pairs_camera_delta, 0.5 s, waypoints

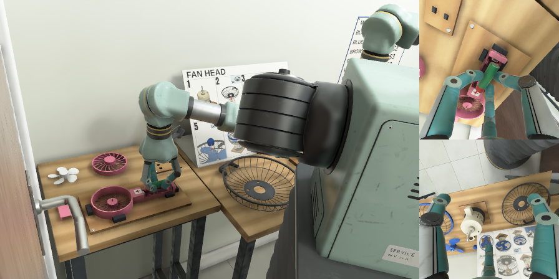R 360 -44 856, -10 86 50, -97 -20 14, 142, tips 0 -82 147, 71 41 147, -71 41 147. L -137 115 884, -10 86 50, 99 10 3, 21, tips 0 18 145, 17 -10 147, -15 -7 146. Base. Camera 608, 10 -86 -50

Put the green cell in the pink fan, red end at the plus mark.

R: position x=+0 y=+0 z=+0 rotation rx=+0.1 ry=+0.0 rz=+0.0 | L: position x=-1 y=+10 z=+5 rotation rx=+0.4 ry=-0.1 rz=+0.2 grip=-15 thumb thumb_x=+0 thumb_y=-3 thumb_z=-1 index index_x=-6 index_y=+3 index_z=-2 middle middle_x=+3 middle_y=+0 middle_z=+0 | base forward=+0 left=+0 turn_left=+0.0
